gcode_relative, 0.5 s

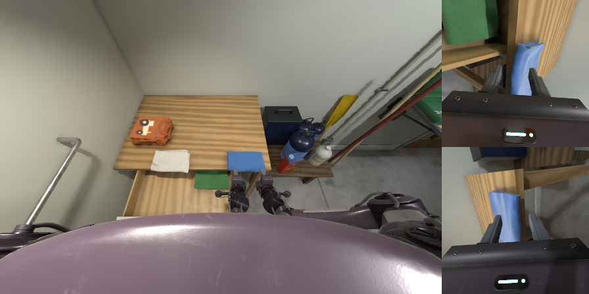R 415 -217 480, 82 -1 -58, -58 1 -82, 48. L 414 -76 479, 81 -1 -58, 58 0 81, 48. Base. Head 0 58. Camera 123 -2 1235, 53 0 -85, 0 -100 0

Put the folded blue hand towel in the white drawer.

T1 G91 G1 X18.8 Y0.9 Z-12.1 A-0.3 B-0.3 C0.0 S51.1
T2 G91 G1 X19.4 Y0.3 Z-11.6 A0.0 B-0.5 C0.0 S51.0
